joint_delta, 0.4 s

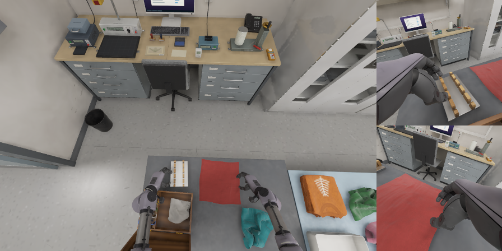R joints -21 20 75 74 -26 -38, 263 -332 871, 1 37 -93, 100 -3 0, 43, tips 15 18 125, 23 76 125, 5 76 126, -11 40 66, -27 37 60. L joints -26 -7 94 43 -32 -30, 298 109 940, 9 -46 -88, -99 4 -13, 43, tips 15 -18 124, 23 -76 125, 5 -76 125, -11 -40 66, -27 -37 59. Torso joints 776. Base. Camera 220 -2 1867, 41 -1 -91, -3 -100 0

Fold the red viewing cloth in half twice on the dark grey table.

R501453523407494546501t500500500i500499500m500499500r500500500l500500500 L500500500500500500501t500500500i500500500m500500500r500500500l500500500 B498470490
